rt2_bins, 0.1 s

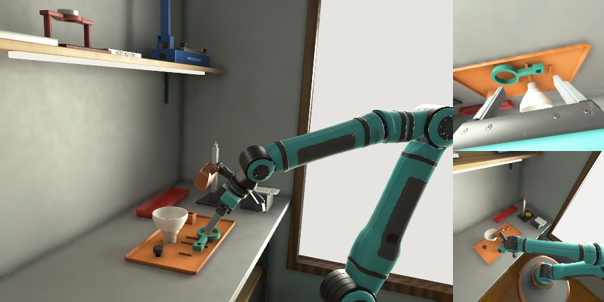R 350 319 93, 46 26 -85, -52 86 -2, 99. Camera -387 993 503, 71 -68 -19, -69 -72 4

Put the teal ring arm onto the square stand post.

0 128 128 128 128 128 128 26
